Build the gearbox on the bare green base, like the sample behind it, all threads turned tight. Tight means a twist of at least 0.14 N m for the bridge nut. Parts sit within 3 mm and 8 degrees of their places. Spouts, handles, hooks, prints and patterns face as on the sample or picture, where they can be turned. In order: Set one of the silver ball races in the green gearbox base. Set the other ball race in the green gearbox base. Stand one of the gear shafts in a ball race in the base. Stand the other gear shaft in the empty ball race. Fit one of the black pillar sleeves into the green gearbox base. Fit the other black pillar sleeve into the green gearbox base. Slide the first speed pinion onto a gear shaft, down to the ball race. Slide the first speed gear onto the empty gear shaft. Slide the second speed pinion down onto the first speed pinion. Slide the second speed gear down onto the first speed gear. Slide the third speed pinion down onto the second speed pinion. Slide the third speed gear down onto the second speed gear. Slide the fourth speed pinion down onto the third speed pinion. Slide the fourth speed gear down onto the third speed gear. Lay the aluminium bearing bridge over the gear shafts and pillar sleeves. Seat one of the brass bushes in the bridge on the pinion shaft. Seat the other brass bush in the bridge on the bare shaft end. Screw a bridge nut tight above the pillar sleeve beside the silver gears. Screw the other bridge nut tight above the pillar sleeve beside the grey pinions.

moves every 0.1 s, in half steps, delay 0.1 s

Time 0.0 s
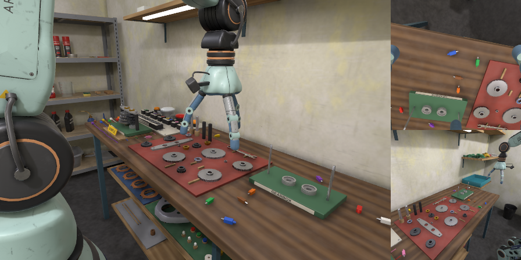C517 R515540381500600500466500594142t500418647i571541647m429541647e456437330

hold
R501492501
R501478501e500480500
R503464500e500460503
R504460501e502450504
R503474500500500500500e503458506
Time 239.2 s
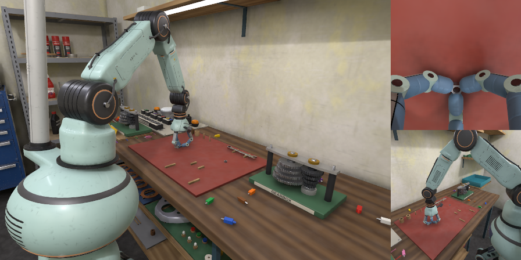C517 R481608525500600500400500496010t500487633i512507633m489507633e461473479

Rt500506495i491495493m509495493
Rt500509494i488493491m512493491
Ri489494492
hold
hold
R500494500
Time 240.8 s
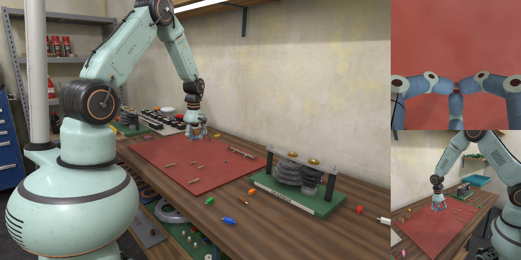C517 R504590506500600500400500498008t500489632i511506631m490506632e467461463

R574466437500502500500
R574466437
R576466437
R576466437
R576466437
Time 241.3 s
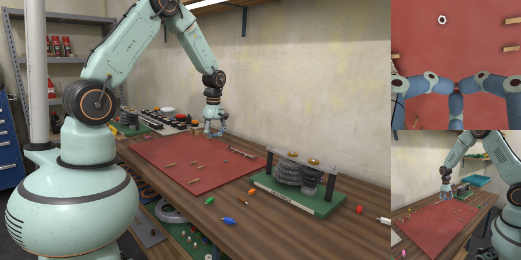C517 R525581489500600500400500498008t500489632i511506631m490506632e473458452

R576466437498502499500
R576466437
R574466437
R574466437
R576468437500502500500
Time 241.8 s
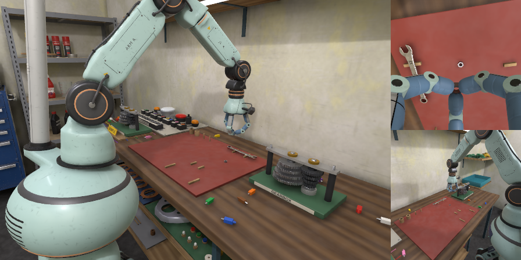C517 R543572473500600500400500499008t500489632i511506631m490506632e480457443

R577472436
R576480437
R574486439
R565494446500502498500
R555502454
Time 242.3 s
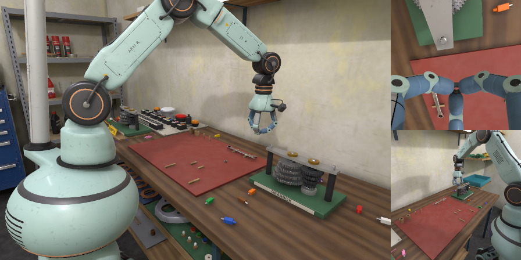C517 R565567455500600500400500501008t500489632i511506631m490506632e489463436

R540508468
R526512479
R512508491
hold
hold
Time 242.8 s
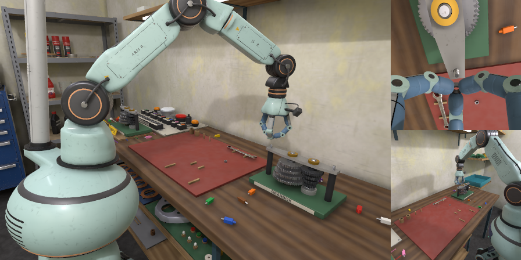C517 R570569452500600500400500501008t500489632i511506631m490506632e494466435

R498516500
R498530500
R500532502
R500524502
R500518500
